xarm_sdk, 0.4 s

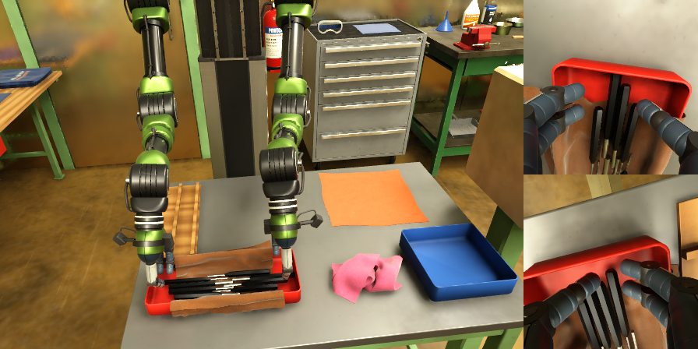R 732 -110 888, -8 0 -100, -100 4 8, 19, tips 0 -19 145, 12 17 147, -12 18 147. L 712 170 908, -8 -2 -100, 99 13 -8, 50, tips 0 34 145, 12 -33 147, -12 -33 147. Base. Camera 1353 162 1560, -84 -4 -54, -3 100 -4
right.set_servo_cartesian([732.4, -110.4, 888.2, 175.4, 0.1, -92.1])
right.set_gripper_position(130)
right.move_thumb(0.0, -18.8, 145.1)
right.move_index(11.5, 17.1, 146.7)
right.move_middle(-11.5, 18.0, 146.9)
left.set_servo_cartesian([711.6, 169.9, 908.2, -175.3, 0.4, 97.7])
left.set_gripper_position(336)
left.move_thumb(0.0, 33.9, 145.5)
left.move_index(11.5, -32.9, 147.2)
left.move_middle(-11.5, -33.1, 146.8)
base.move(0.0, 0.0, 0.0)

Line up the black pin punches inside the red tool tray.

right.set_servo_cartesian([732.2, -110.4, 888.4, 175.4, 0.1, -92.1])
right.set_gripper_position(132)
right.move_thumb(0.0, -18.3, 145.2)
right.move_index(11.5, 17.5, 146.8)
right.move_middle(-11.5, 18.1, 146.8)
left.set_servo_cartesian([690.7, 171.2, 910.1, -168.2, 0.0, 98.6])
left.set_gripper_position(448)
left.move_thumb(0.0, 43.9, 145.5)
left.move_index(11.5, -42.4, 146.7)
left.move_middle(-11.5, -42.5, 146.9)
base.move(0.0, -0.2, 0.0)
